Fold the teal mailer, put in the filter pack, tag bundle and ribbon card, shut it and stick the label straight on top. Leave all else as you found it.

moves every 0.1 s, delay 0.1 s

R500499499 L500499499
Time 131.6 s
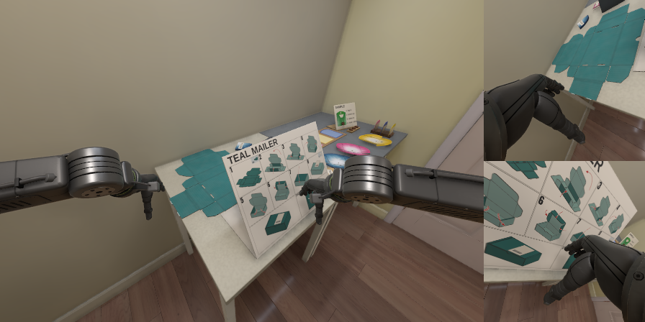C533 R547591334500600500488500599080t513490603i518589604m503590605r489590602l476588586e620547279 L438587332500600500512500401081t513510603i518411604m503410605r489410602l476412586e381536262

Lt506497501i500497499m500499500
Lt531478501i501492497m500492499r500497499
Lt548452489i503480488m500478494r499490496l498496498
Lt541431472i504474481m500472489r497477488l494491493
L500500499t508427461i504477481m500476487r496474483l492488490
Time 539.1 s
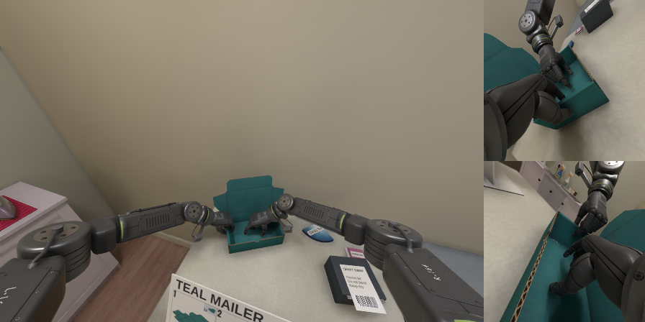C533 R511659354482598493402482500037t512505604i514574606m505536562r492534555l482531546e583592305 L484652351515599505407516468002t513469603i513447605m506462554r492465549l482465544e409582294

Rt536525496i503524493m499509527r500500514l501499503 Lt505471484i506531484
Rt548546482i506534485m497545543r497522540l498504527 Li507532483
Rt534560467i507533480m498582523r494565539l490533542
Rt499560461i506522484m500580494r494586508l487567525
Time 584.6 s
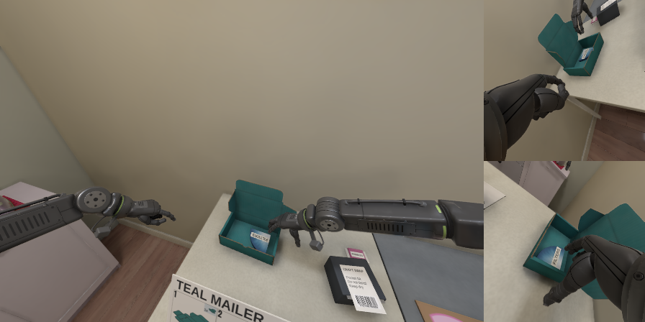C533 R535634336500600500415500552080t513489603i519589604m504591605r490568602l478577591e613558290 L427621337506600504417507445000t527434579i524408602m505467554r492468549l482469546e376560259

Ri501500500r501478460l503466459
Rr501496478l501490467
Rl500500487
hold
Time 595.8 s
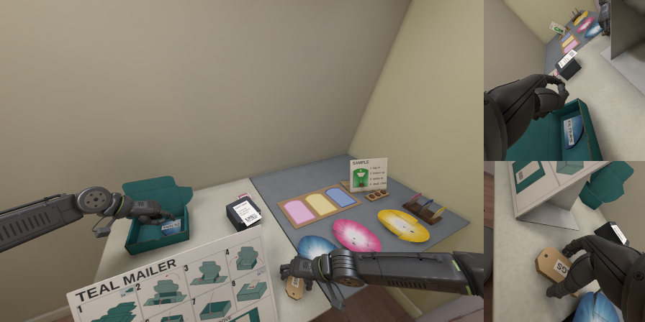C533 R544661313500600500409500542069t512499605i520580606m505580605r492534556l482532550e619572279 L427622337506600504417507445000t527434579i524408602m505467554r492468549l482469546e376560259

hold
Ri500496500m500495500
Rt500504500i500496500m500495500
Rt500504500i500496500m500495500
Rt500504500i500496500m500495500
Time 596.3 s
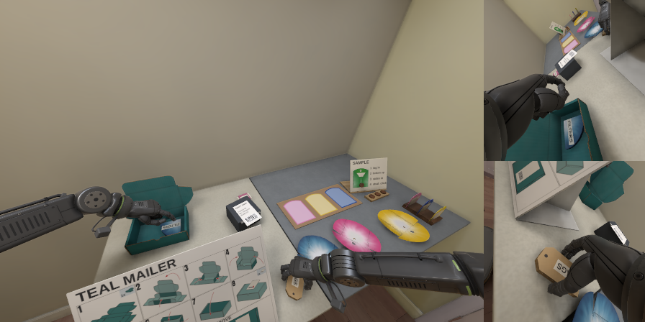C533 R544661313500600500409500542058t513504605i520575606m505574605r492534556l482532550e619572279 L427622337506600504417507445000t527434579i524408602m505467554r492468549l482469546e376560259

Rt500504500i500496500m500495500
Rt500504500i500496500m500495500
Rt500499500i500496500m500500499
Ri500495500
Rt500502500i500500499m500499500
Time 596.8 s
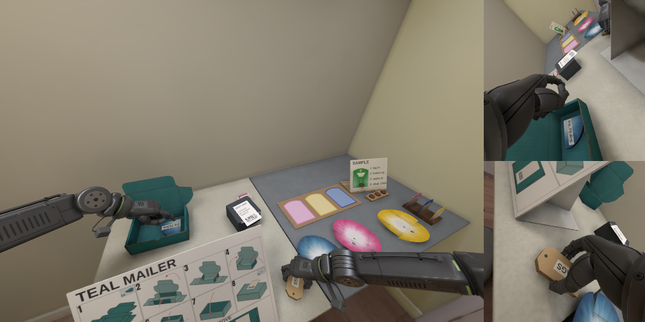C533 R544661313500600500409500542049t513507605i520569606m505569605r492534556l482532550e619572279 L427622337506600504417507445000t527434579i524408602m505467554r492468549l482469546e376560259

Rt500508500i500499500m500496500r500500499l500501499
Rt501513499i499497500m500494500r500500497l501500498
Rt501513499i499495500m500494499l501500498
Rt501513499i499494500m500493499l501500498
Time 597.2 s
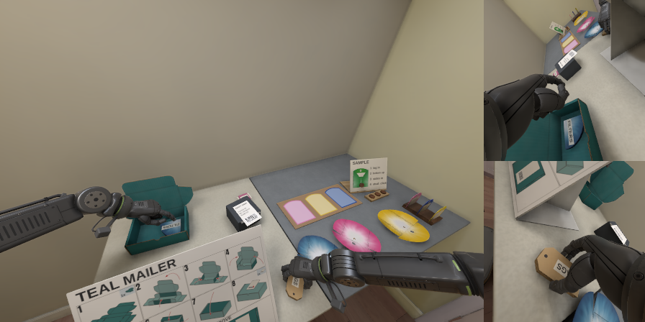C533 R544661313500600500409500542047t513509605i520569605m505569605r492534554l482533549e619572279 L427622337506600504417507445000t527434579i524408602m505467554r492468549l482469546e376560259

Ri500493500m500492499r500500498l501500498
Rr500500498l500500498
Rt500513499i500494499r500500498l500500498
hold
Rr500500498l500500498
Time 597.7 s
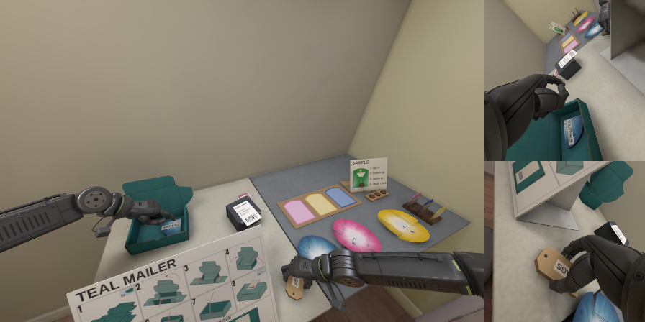C533 R544661313500600500409500542046t513509605i520568605m505568605r492533551l482533546e619572279 L427622337506600504417507445000t527434579i524408602m505467554r492468549l482469546e376560259

hold
hold
R500497499r500501498l500501499
R500495499
R500492499
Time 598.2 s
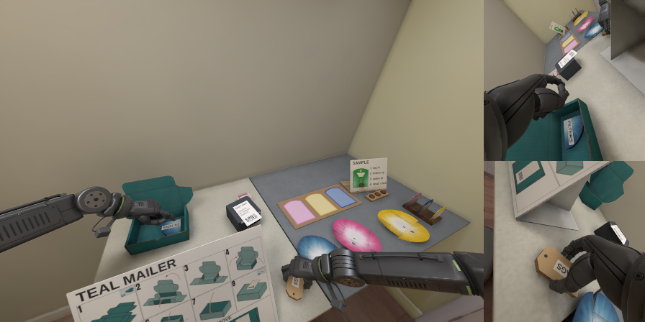C533 R544661313500600500409500542046t513509605i520568605m505568605r492534548l482533544e619572279 L427622337506600504417507445000t527434579i524408602m505467554r492468549l482469546e376560259

R500489499
R500483499r499501499l500501499
R499476501
R495465511500499500500
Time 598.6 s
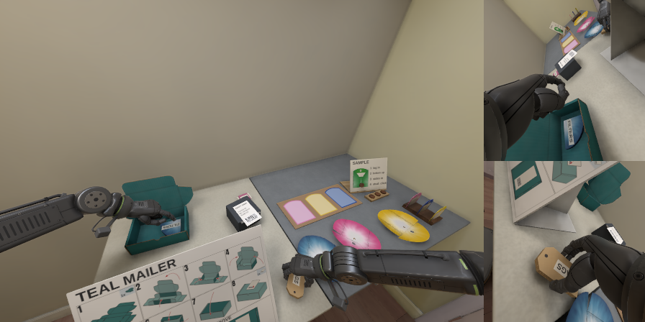C533 R544657313500600500409500542046t513509605i520568605m505568605r492535547l482534543e620570278 L427622337506600504417507445000t527434579i524408602m505467554r492468549l482469546e376560259

R489456523500498500500
R480454536
R473458544e483483534
R469463549e475484542
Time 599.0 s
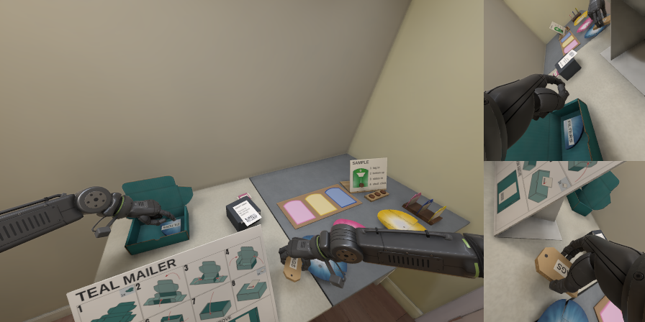C533 R540643321501600500408500540046t513509605i520568605m505568605r491535547l482535543e620565280 L427622338506600504417507445000t527434579i524408602m505467554r492468549l482469546e376560259

R470467547e472485541
R478477533
hold
R497496504
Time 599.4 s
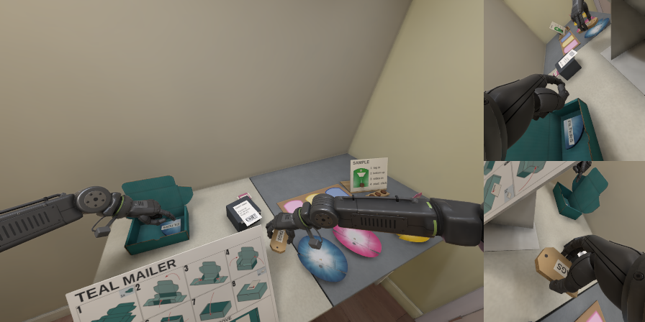C533 R530633335501600500408501540046t513509605i520568605m505568605r491535547l482535543e611560293 L427621337506600504417507445000t527434579i524408602m505467554r492468549l482469546e376560258

hold
hold
hold
hold
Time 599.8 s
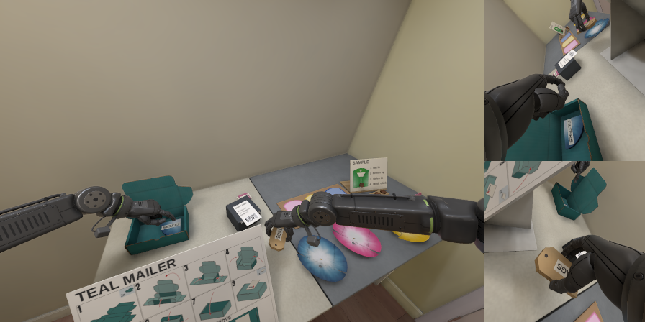C533 R530633336500600500408500540046t513509605i520568605m505568605r491535547l482535543e611560293 L427621337506600504417507445000t527434579i524408602m505467554r492468549l482469546e376560259

hold
R500500498
hold
hold
hold
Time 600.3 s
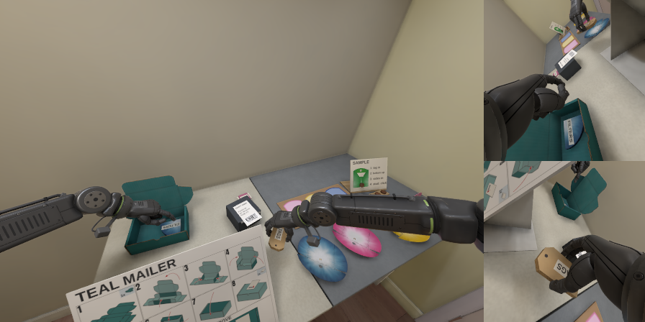C533 R530633336500600500408500540046t513509605i520568605m505568605r491535547l482535543e611560293 L427621337506600504417507445000t527434579i524408602m505467554r492468549l482469546e376560259

B501500501
B504500508
B512500522
R500500500 B521500539
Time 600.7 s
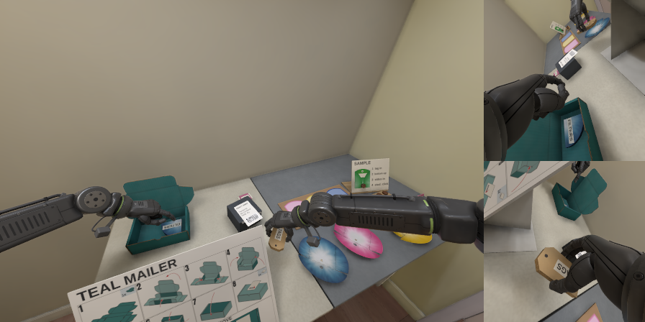C533 R530633336500600500408500540046t513509605i520568605m505568605r491535547l482535543e611560293 L427621338506600504417507445000t527434579i524408602m505467554r492468549l482469546e376560260

B529501553
B534502564
B538502571
B540502575
